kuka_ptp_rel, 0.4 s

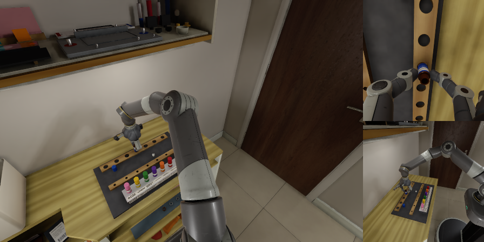R joints 26 59 39 77 -58 63 -1, 738 -34 62, 7 0 -100, 99 8 7, 20, tips 0 -23 177, 30 124 157, 0 21 179, -30 125 157. Torso joints 762. Base. Camera 11 109 841, 64 -42 -64, -56 -83 0

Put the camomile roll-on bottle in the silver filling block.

PTP_REL {A1 0.12, A2 -0.63, A3 0.19, A4 0.10, A5 0.21, A6 0.54, A7 -0.35}
GRIP(3.6)
SET_thumb({thumb_x 0.0, thumb_y 9.0, thumb_z -3.1})
SET_index({index_x 0.0, index_y -9.1, index_z 7.3})
SET_middle({middle_x 0.0, middle_y -14.7, middle_z -5.1})
SET_ring({ring_x 0.0, ring_y -9.9, ring_z 7.6})
